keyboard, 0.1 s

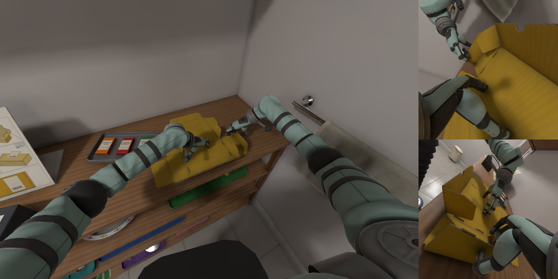R 130 515 498, -9 99 6, -99 -9 -7, 26, tips 15 12 90, 13 66 91, 5 37 62. L -38 548 431, -8 99 14, -82 1 -57, 81, tips 13 9 102, 18 -89 104, 3 -90 105. Base. Head -13 43. Camera 1421, 1 74 68, 100 -2 0

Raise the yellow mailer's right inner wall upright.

R> d2 x2 thumb -1 0 0
